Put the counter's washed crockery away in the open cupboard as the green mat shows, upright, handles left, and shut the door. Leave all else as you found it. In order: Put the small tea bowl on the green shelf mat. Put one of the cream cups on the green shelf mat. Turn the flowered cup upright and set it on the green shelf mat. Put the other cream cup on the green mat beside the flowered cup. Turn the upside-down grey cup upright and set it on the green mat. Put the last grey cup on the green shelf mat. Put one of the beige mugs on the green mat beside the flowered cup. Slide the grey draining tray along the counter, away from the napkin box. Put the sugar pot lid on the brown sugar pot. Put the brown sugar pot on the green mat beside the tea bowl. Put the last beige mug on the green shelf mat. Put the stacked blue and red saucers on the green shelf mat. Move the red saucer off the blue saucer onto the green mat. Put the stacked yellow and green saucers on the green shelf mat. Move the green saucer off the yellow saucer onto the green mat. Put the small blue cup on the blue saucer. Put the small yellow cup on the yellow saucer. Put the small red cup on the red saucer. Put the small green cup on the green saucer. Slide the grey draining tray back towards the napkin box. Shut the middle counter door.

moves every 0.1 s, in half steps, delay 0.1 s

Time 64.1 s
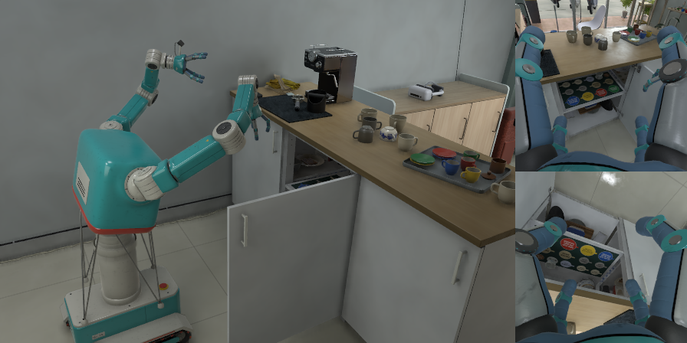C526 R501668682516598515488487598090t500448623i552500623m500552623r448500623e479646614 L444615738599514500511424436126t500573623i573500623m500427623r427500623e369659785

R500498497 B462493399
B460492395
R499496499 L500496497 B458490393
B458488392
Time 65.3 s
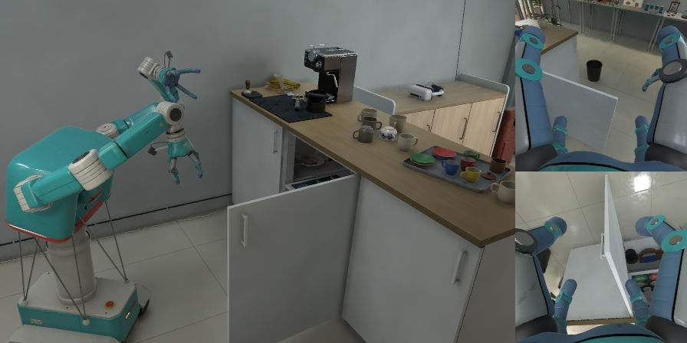C526 R443667581522597502554486583090t500448623i552500623m500552623r448500623e383646542 L435615660576514436467424444126t500573623i573500623m500427623r427500623e407659744

B472469414
B475467419
B478465427
L501498501 B481464434
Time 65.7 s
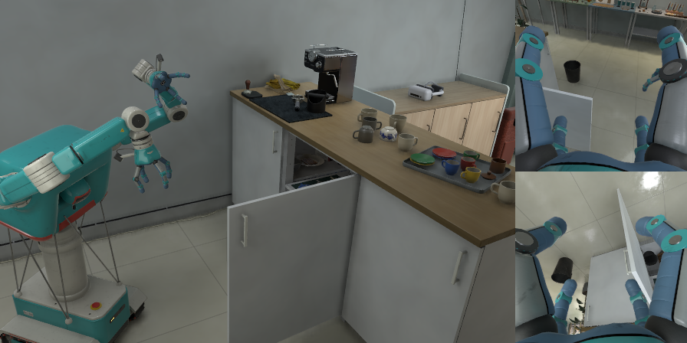C526 R421667564522597498567486573090t500448623i552500623m500552623r448500623e354646536 L426615643564514425458424450126t500573623i573500623m500427623r427500623e413660731

B485462441
L497496503500498500500 B489461449
R501498501500498500500 B492460457
hold
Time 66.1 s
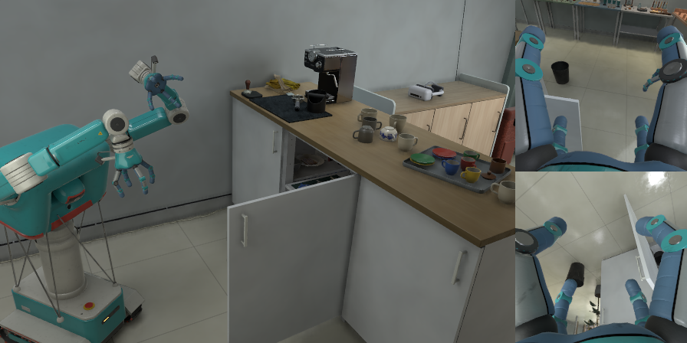C526 R410668556522598496573486567090t500448623i552500623m500552623r448500623e339646534 L422615635558514420454424454126t500573623i573500623m500427623r427500623e415659723

R499496501 B502457475
L503500497 B510456492
B517455509
R502496507 B522455510
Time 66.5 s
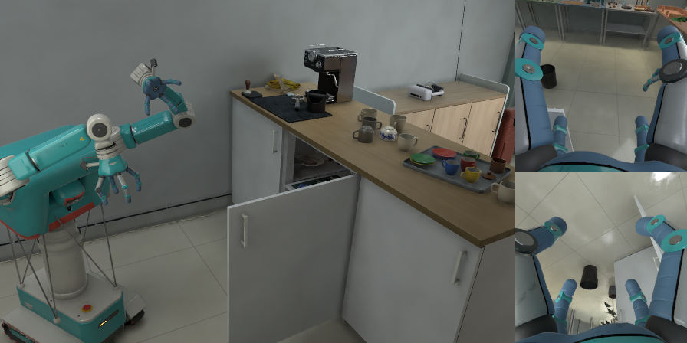C526 R405668544521598494579486559090t500448623i552500623m500552623r448500623e330647529 L424615621550514414450424459126t500573623i573500623m500427623r427500623e427659707

L493494502 B528455506
B535455501
B540454497
B547454494
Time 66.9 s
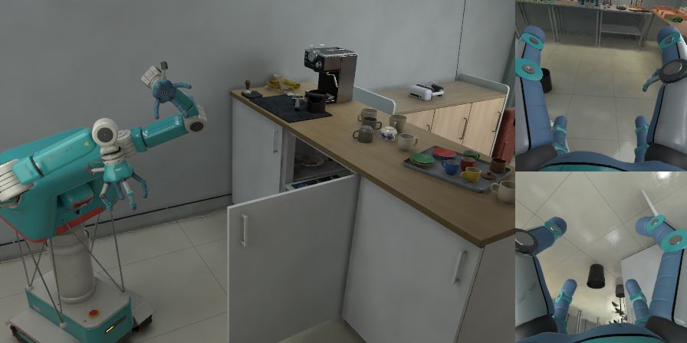C526 R410667532521598493582486556090t500448623i552500623m500552623r448500623e334646523 L433615609545514412448424461126t500573623i573500623m500427623r427500623e438659697

B552454492
B557453488
B561453486
B565452484
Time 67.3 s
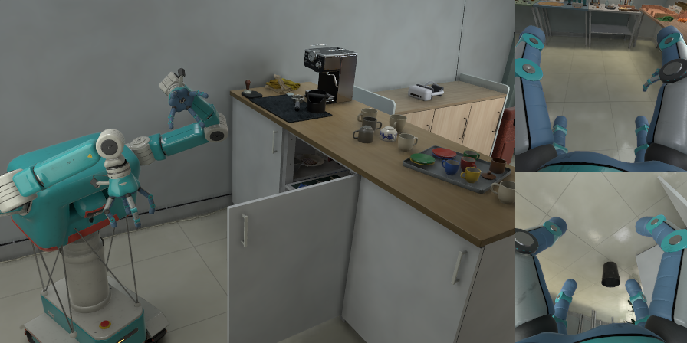C526 R420667510520598491587486548090t500448623i552500623m500552623r448500623e343646508 L450615584537514408444424466126t500573623i573500623m500427623r427500623e462659673

B568452483
B570451481
L499498499 B571451481
B573450480
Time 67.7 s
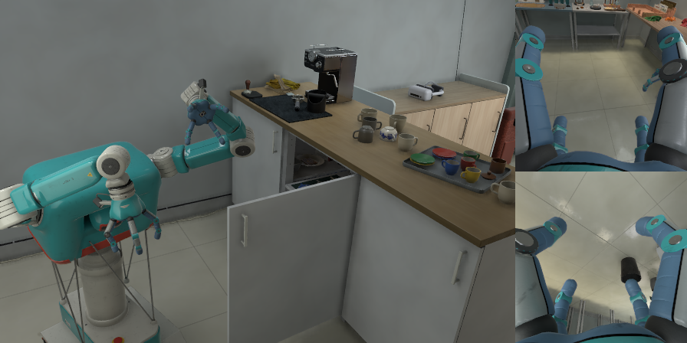C526 R429667480519598489592486537090t500448623i552500623m500552623r448500623e352646488 L467615550526514404441424473126t500573623i573500623m500427623r427500623e490659638

B574450480
R497498500 B574449479
B571449481
B570448482
